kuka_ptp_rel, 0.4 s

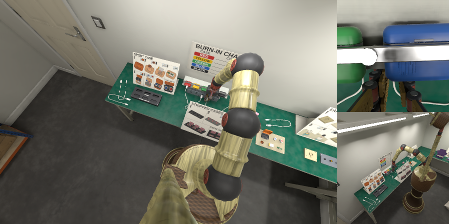R joints -6 61 12 83 0 25 5, 645 66 49, -3 0 -100, 1 -100 0, 15. Torso joints 428. Base. Camera 29 213 1093, 34 13 -93, 35 -94 0

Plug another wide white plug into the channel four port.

PTP_REL {A1 0.01, A2 0.09, A3 0.05, A4 -0.10, A5 0.00, A6 -0.01, A7 -0.01}
GRIP(7.6)
